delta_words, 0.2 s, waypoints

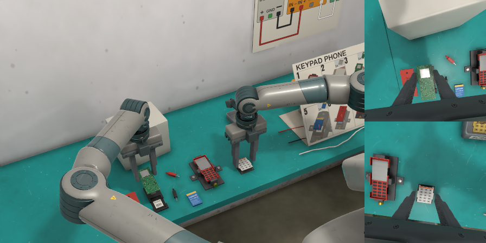R 149 1062 1022, 0 100 0, 91 0 40, 55. L -180 1020 938, 0 100 0, 91 0 41, 48. Camera 1097, -4 65 76, 100 6 0

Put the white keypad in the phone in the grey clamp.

R down 12 L tipaway 0 close 4
